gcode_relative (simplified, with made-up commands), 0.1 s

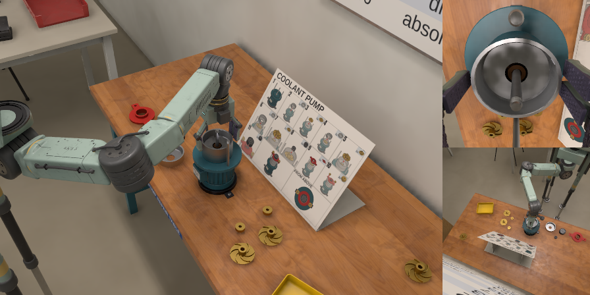R 752 -40 918, 0 0 -100, 99 13 0, 102. Base. Camera 390 -959 1809, 28 68 -68, 93 -38 0

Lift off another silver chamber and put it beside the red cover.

G91 G1 X0.0 Y0.0 Z0.0 A0.0 B0.0 C0.0 S81.3
